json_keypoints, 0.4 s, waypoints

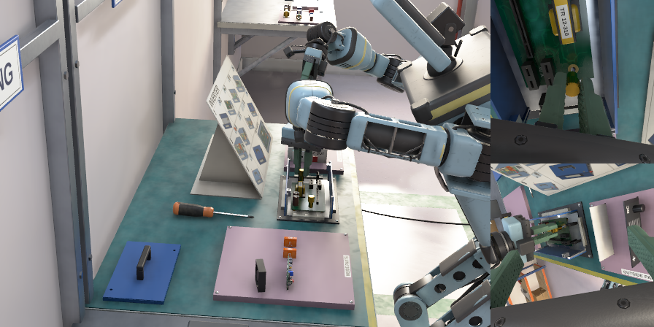R 461 -304 178, 24 72 -65, 0 -67 -74, 110. L 451 -46 47, -1 -1 -100, 92 -38 0, 14. Base. Camera 482 1750 877, 6 -91 -41, -100 -8 3
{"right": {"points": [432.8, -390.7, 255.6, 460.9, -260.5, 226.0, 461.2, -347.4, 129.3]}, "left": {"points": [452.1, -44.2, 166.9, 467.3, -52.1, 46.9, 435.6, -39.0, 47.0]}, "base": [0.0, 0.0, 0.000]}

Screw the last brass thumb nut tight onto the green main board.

{"right": {"points": [432.7, -390.4, 255.6, 460.6, -260.2, 225.8, 461.5, -347.3, 129.3]}, "left": {"points": [452.4, -43.7, 154.7, 461.2, -49.0, 34.7, 442.4, -41.3, 34.8]}, "base": [0.6, 0.8, 0.000]}
